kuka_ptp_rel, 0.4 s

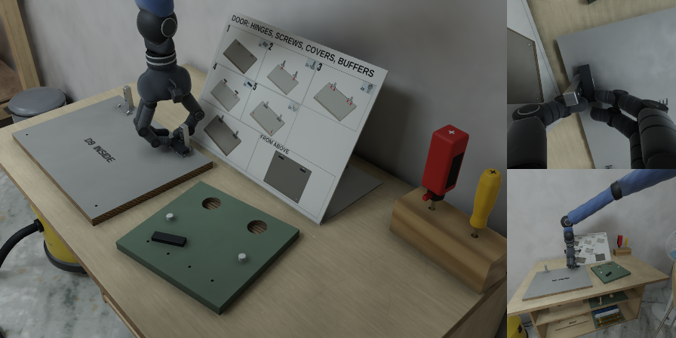R joints 88 22 -117 88 -62 -1 22, 788 -82 34, -1 0 -100, -70 72 1, 7, tips 0 -17 159, 15 14 161, -15 9 159. Torso joints 878. Base. Camera -70 -589 662, 76 28 -59, 33 -94 -1

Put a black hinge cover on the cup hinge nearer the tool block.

PTP_REL {A1 -0.44, A2 -0.13, A3 -0.17, A4 -0.06, A5 0.36, A6 -0.97, A7 0.08}
GRIP(0.0)
